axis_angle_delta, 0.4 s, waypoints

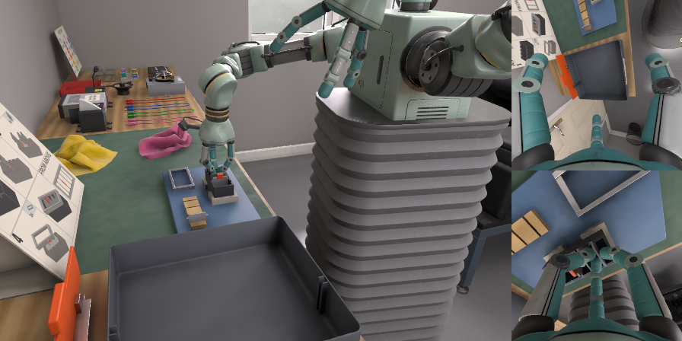R 471 -85 71, 6 -9 -99, -74 -67 2, 6, tips 0 -10 147, 12 7 147, -9 4 146. L 307 249 394, 40 -16 -90, -85 -43 -30, 142, tips 0 82 147, 71 -41 147, -71 -41 147. Base. Camera 489 844 513, -12 -89 -44, -99 13 1

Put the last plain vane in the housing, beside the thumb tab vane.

right position: 0.0 0.1 0.1; gripper: 1.3; thumb: 0.0 -0.4 0.0; index: 0.1 0.0 0.0; middle: -0.3 0.2 0.0
left position: 0.0 0.0 0.0
base: 0.0 0.0 0.0
